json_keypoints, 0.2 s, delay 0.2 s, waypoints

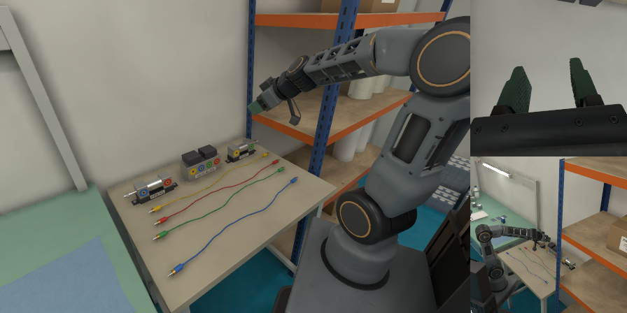R 425 -233 1122, 75 -21 -63, 12 97 -19, 51. Base. Camera 162 456 1383, 38 -76 -53, -89 -45 -1
{"arm": {"points": [335.3, -207.7, 1197.3, 421.2, -267.8, 1129.0, 429.4, -198.7, 1115.3]}, "base": [0.0, 0.0, 0.000]}

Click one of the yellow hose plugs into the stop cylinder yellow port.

{"arm": {"points": [351.8, -216.1, 1185.5, 431.1, -268.5, 1108.5, 427.9, -224.4, 1090.1]}, "base": [0.9, 0.0, -0.001]}
